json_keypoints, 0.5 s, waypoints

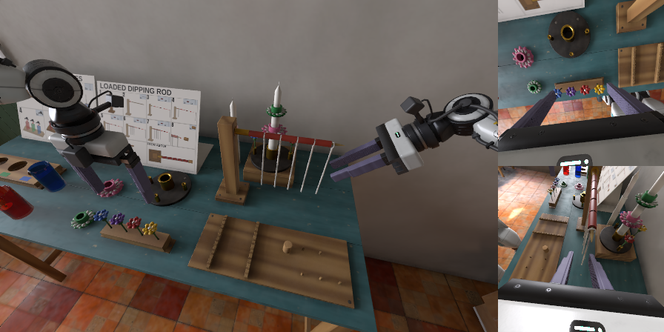R 576 -120 179, 1 71 -71, 100 -1 0, 38. L 395 383 170, 0 0 -100, 0 -100 0, 128. Base. Camera 151 18 553, 71 16 -68, 22 -98 0
{"right": {"points": [575.0, -205.3, 264.2, 546.8, -120.1, 179.5, 604.7, -120.7, 179.4]}, "left": {"points": [395.0, 383.2, 290.2, 395.1, 309.2, 170.2, 395.0, 457.2, 170.2]}, "base": [0.0, 0.0, 0.000]}

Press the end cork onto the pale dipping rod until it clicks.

{"right": {"points": [487.8, -183.7, 219.3, 459.4, -98.4, 134.7, 517.2, -99.0, 134.5]}, "left": {"points": [394.7, 383.2, 290.3, 394.9, 309.3, 170.2, 394.7, 457.3, 170.3]}}
